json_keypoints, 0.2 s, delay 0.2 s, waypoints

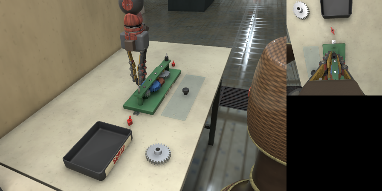R 575 212 149, 1 0 -100, 98 18 1, 18. Base. Camera 83 808 571, 52 -65 -55, -81 -58 -8
{"arm": {"points": [574.0, 212.0, 269.2, 556.8, 208.7, 148.9, 594.1, 215.6, 149.4]}, "base": [0.0, 0.0, 0.000]}

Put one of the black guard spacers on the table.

{"arm": {"points": [515.0, 256.9, 285.0, 500.8, 253.8, 165.0, 530.3, 259.4, 165.1]}, "base": [-0.3, 0.1, 0.000]}
